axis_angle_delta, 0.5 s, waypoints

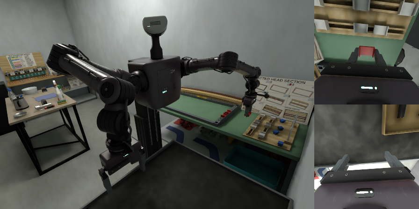R 387 -476 1042, 0 0 -100, 0 -100 0, 110. L 433 468 894, 0 0 -100, 2 -100 0, 46. Base. Camera 732 -625 1441, -69 60 -40, 68 72 -9

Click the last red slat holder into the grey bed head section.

right position: 0.0 0.0 0.0; rotation: -0.60 -0.80 -0.04 0.1
left position: -17.5 3.9 0.0; rotation: -0.14 0.98 0.14 0.3; gripper: 3.6
base: 0.0 0.0 0.0
